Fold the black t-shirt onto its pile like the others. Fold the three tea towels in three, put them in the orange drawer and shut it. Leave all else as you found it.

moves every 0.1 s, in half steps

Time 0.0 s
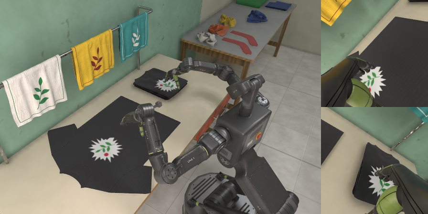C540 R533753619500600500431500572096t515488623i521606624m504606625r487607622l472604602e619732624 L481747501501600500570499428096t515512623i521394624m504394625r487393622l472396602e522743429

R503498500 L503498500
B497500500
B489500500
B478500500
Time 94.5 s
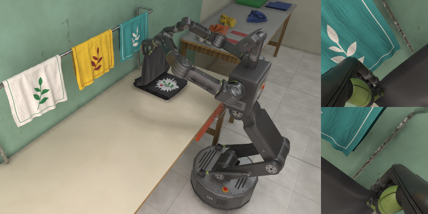C540 R519712698478597514418474552002t514531624i521548625m502548626r487548622l472549609e615709695 L489713651480597517574526438002t519467625i522449626m502451626r487453622l472451610e541684554

R519440491501500501500 L517442489501500501500e513474496
R526444487503500503500 L525444486e512476489
R533450483504500504500 L533450480503500503500e512478481
R539456481504500504500 L539454481504500504500
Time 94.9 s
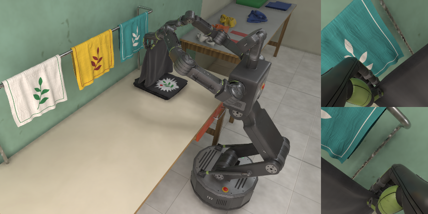C540 R523700696476596515419472551002t514531624i521548625m502548626r487548622l472549609e616703695 L494701648479596518574528438002t519467625i522449626m502451626r487453622l472451610e544678551

R546464477503500506500 L545466475503500506500
R551474473503500506500 L551476473503500506500
R554484473504500504500 L552484471505500506500
R554488473504500504500 L554488470505500506500
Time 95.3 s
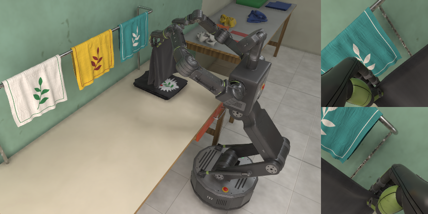C540 R534694690472594518420467550002t514531624i521548625m502548626r487548622l472549609e621703699 L504696643474594521572534440002t519467625i522449626m502451626r487453622l472451610e546675542

R555492471503500506500e527502521 L554492470504500504500e510488458
R555494471503500506500 L555492471503502503500e512488462
R555494471503500503500 L555494471503502503500e510492464
R555494471503500503500 L555496471504500504500
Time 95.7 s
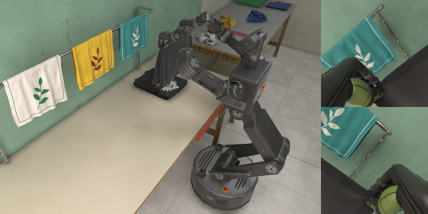C540 R545693684468592520422462549002t514531624i521548625m502548626r487548622l472549609e627703703 L515694637471593525571538440002t519466625i522449626m502451626r487453622l472451610e548672533

R555494471504500504500 L554496470504500504500
R554496473504500504500e526492514 L554496470503500503500
R544498476e531480513 L545496475503500503500
R533498483500500503500e527478508 L533498483
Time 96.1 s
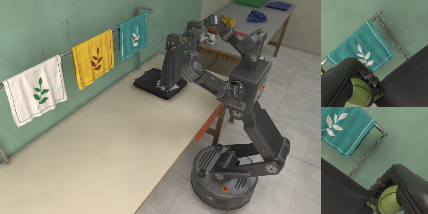C540 R556693678465591523423458548002t514531624i521548625m502548626r487548622l472549609e632701706 L526694631468591527569542442002t519466625i522449626m502451626r487453622l472451610e550672527

R517498492e518484505 L516498491
Re507494502 L504498499500500500500
R500498500
hold
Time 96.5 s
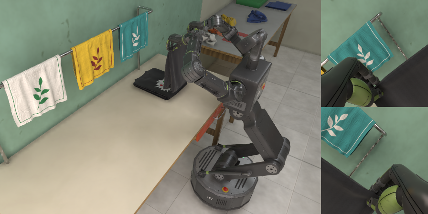C540 R558693678464591522424458548002t514531624i521548625m502548626r487548622l472549609e635700707 L528694630468591528569542442002t519466625i522449626m502451626r487453622l472451610e551672526

L503498497
hold
R506496497
hold
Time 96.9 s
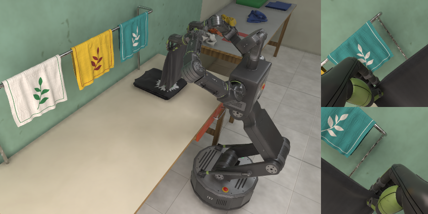C540 R558693677464591522423458548002t514531624i521548625m502548626r487548622l472549609e635699707 L528694630468591528569542442002t519466625i522449626m502451626r487453622l472451610e551672526

hold
hold
B499501500
B495505500
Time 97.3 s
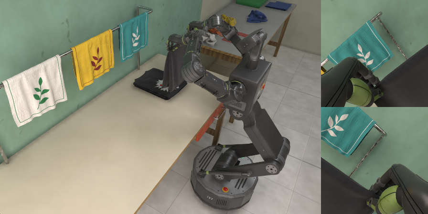C540 R558693677464591522423458548002t514531624i521548625m502548626r487548622l472549609e635699706 L528694630468591528569542442002t519466625i522449626m502451626r487453622l472451610e551672525

B488512500
B481519500
B475525501
B470529501
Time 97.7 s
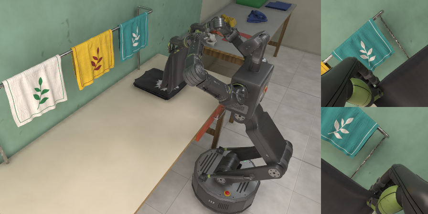C540 R560693667464591522423458548002t514531624i521548625m502548626r487548622l472549609e637699696 L530694620468591527569542442002t519466625i522449626m502451626r487453622l472451610e553672515

B465534501
B461539501
B456543501
B454545501
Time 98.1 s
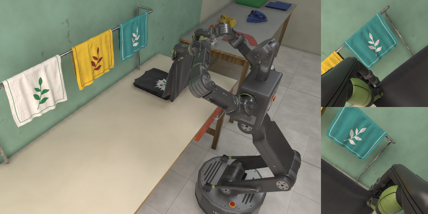C540 R565693644464591522423458548002t514531624i521548625m502548626r487548622l472549609e642699673 L536694596468591527570542442002t519466625i522449626m502451626r487453622l472451610e559672491

B453546501
B451548501
B451548501
B452547501
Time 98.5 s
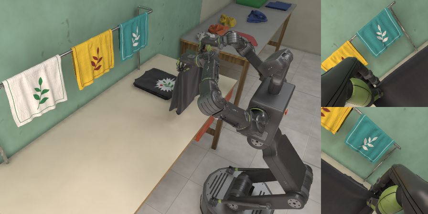C540 R572693614464591522423458548002t514531624i521548625m502548626r487548622l472549609e649699644 L542694566468591527570542442002t519466625i522449626m502451626r487453622l472451610e566672462

B454545501
B456543501
B460540501
B464535501
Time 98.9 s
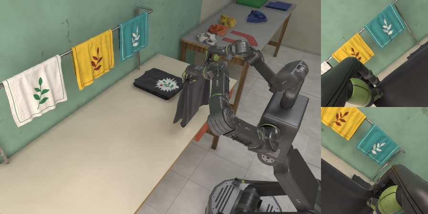C540 R578693586464591522423457548002t514531624i521548625m502548626r487548622l472549609e655700617 L549694538468591527570542443002t519466625i522449626m502451626r487453622l472451610e573672435

B469530501
B475525501
B480520501
B486513500
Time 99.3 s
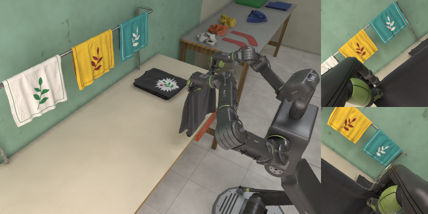C540 R582693570464590522423457547002t514531624i521548625m502548626r487548622l472549609e658700601 L553694522468591527570542443002t519466625i522449626m502451626r487453622l472451610e577672419

B493507500
hold
hold
hold
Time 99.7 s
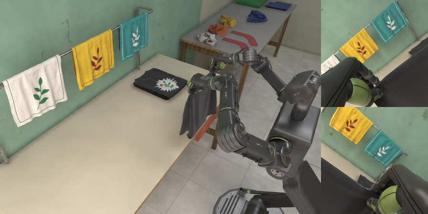C540 R583693568464591522423458547002t514531624i521548625m502548626r487548622l472549609e659700599 L553694520468591527570542443002t519466625i522449626m502451626r487453622l472451610e577672417

hold
hold
hold
hold
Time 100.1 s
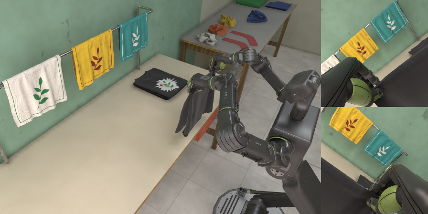C540 R583693568464591522423457547002t514531624i521548625m502548626r487548622l472549609e659699598 L553694520468591527570542443002t519466625i522449626m502451626r487453622l472451610e577672416

hold
hold
R515500492500500497500e508488500 L513498494499500499500
R528500483499502496500e521472502 L526498484497502497500
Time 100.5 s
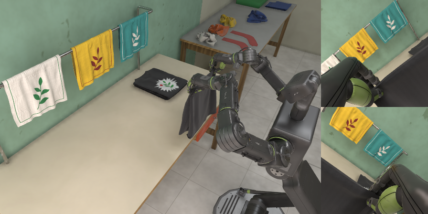C540 R583693568465591522422458547002t514531624i521548625m502548626r487548622l472549609e659698598 L554694520468591527570541442002t519466625i522449626m502451626r487453622l472451610e578672416

R542500475497502494500e528462501 L539498475495502494500
R550504468495500491500e533458500 L547502468493500493500
R551510470493500490500e537458499 L550512468492500491500
R548518472492502488500e536462497 L547520471491502490500
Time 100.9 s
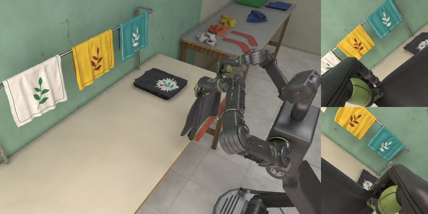C540 R593695561470593519421464549002t514531624i521548625m502548626r487548622l472549609e667690599 L563696514473594523572535440002t519466625i522449626m502451626r487453622l472451610e580671412

R536534478491502487500e533472500 L536534478491502490500
R525548486492500488500e522492504 L523548484491500490500
R516556491493498490500e508512509 L513558491492500491500
R512560495495500491500e501522510 L509560495493500493500
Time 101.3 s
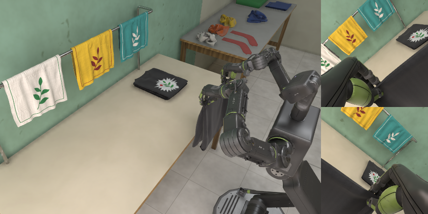C540 R599705558478597514418474551002t514531624i521548625m502548626r487548622l472549609e671687599 L569706510480597517574526438002t519467625i522449626m502451626r487453622l472451610e579672411

R506560497496500493500 L506560497495500494500
R506560497496500493500 L506560497495500494500
R504558499496500493500 L504558499495500494500
R501558499497500494500 L501560499495500494500
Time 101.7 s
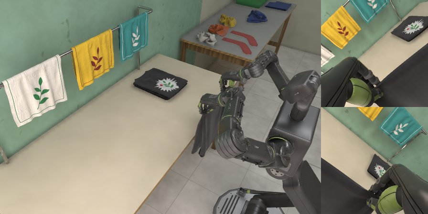C540 R600719557483598511417480552002t514531624i521548625m502548626r487548622l472549609e670693602 L570720509485598513575520437002t519467625i522449626m502451626r487453622l472451610e576676413

R501560499496500496500 L501560499496500496500e487514509
R503560500496500496500 L500558500496500496500e487512509
R503560500497500494500 L503560500496500496500e484516512
R501560499497500494500 L501560499496500496500e482520513
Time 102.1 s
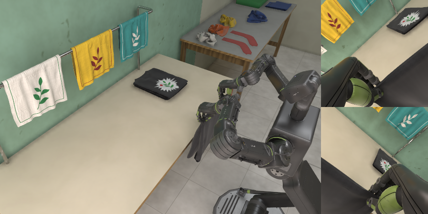C540 R600733557487599508416485553002t514531624i521548625m502548626r487548622l472549609e670700603 L570734510488599510576515436002t519467625i522449626m502451626r487453622l472451610e572680415

R501558499496500496500 L501560499497500497500e482522513
R503558500497500497500 L500560500497500497500e484522515
R503560500497500497500 L500560500496500496500e482524516
R501560499496500496500 L501558499496500496500e482524516
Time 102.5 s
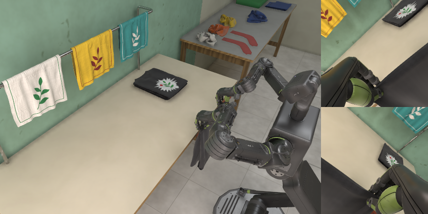C540 R600747557490599506416488553002t514531624i521548625m502548626r487548622l472549609e669707605 L570748510491599507576511436002t519467625i522449626m502451626r487453622l472451610e569685419

R501558499497500494500 L501558499497500497500e482526516
R503560500499500496500 L501560499497500497500e484528518
R503560500497500497500 L500560500496500496500e485528519
R501560499496500496500 L500560500496500496500e485530519
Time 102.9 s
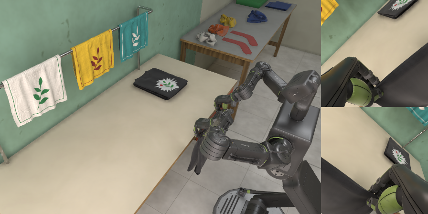C540 R600761557494600504416492553002t514531624i521548625m502548626r487548622l472549609e668715605 L570762509494600504576507436002t519467625i522449626m502451626r487453622l472451610e565690423

R499560501497500494500 L499560501497500494500e485532519
R496560504497500494500e500540500 L494560503497500494500e486530518
R488558508495500494500 L487558506496500496500
R481554512495500494500 L481554512496500496500
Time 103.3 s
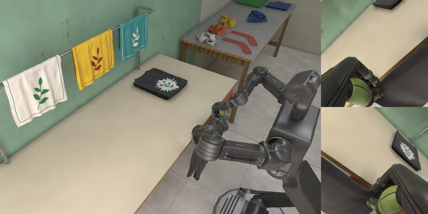C540 R598774558498600501415498553002t514531624i521548625m502548626r487548622l472549609e668723605 L569775510498600501576502435002t518467625i522449626m502451626r487453622l472451610e562697427

R471542518 L471542518497500497500
R462534524 L461534522
R455522528500500500500 L455522528
R452512530 L452512530e497506524
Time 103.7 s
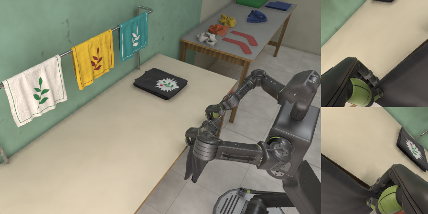C540 R590783563500600500415500553002t514531624i521548625m502548626r487548622l472549609e666727604 L560784516500600500576500435002t518467625i522449626m502451626r487453622l472451610e560703432

R449504533 L449504533500500500500e499500525
R449502533 L448502532e499502525
R449498533 L450500532e499504525
R448496532 L448498532e499504523
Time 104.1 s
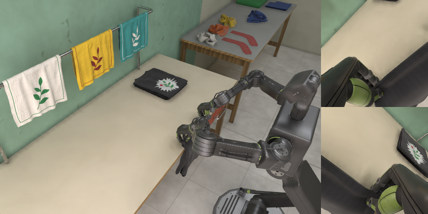C540 R579784570500600500415500553002t514531624i521548625m502548626r487548622l472549609e662727602 L549785523500600500576500435002t518467625i522449626m502451626r487453622l472451610e560703438

R446496533501500501500 L448498532e500504527
R447498534 L446496533503498503500e500506530
R449498533503500503500 L446496533
R449498533 L449498533503500503500
